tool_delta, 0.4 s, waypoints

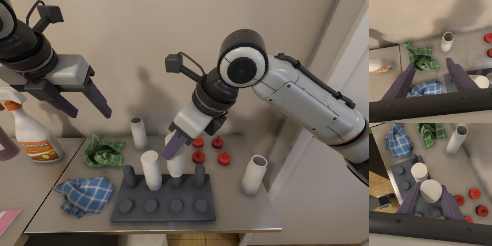R -27 299 298, -40 88 23, 50 0 86, 45. L -237 236 357, 0 88 47, 100 1 0, 76. Base. Head 0 37. Camera 1377, 0 60 80, 100 0 0

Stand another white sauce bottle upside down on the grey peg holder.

R495500509501500502495 L500500500499499499500 B499500500
